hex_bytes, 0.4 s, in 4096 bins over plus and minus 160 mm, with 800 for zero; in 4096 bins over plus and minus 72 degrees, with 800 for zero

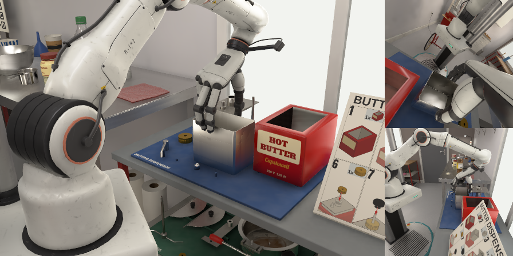R 78 405 1022, -1 100 2, -72 1 -69, 107, tips 22 2 177, 34 130 178, 9 130 178, -14 57 94, -30 55 85. Base. Camera 552, -1 39 92, 100 3 0

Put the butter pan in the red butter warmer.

8008008008008008006068028FA7FF7F476C7FE8067797F48047FD7CE8098017C7800800800
